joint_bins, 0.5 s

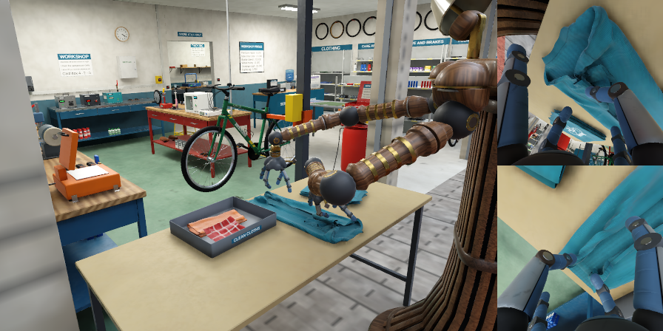R joints 20 79 -102 47 82 -74 -37, 898 -242 107, 6 -12 -99, 39 91 -9, 47, tips 0 -22 179, 116 0 176, 0 44 179, -116 0 177. L joints 46 67 -106 112 83 -64 -48, 518 12 107, -18 -44 -88, 34 81 -47, 44, tips 0 27 179, 129 0 171, 0 -37 179, -116 0 177. Torso joints 423. Base. Camera 222 1490 789, 42 -86 -29, -90 -43 -3

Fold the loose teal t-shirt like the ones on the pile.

171 142 125 210 126 122 198 53 128 126 127 146 128 116 128 121 127 110 128 116 130 143 135 143 123 114 187 51 128 128 127 138 128 120 128 134 127 110 128 116 128 128 128 128
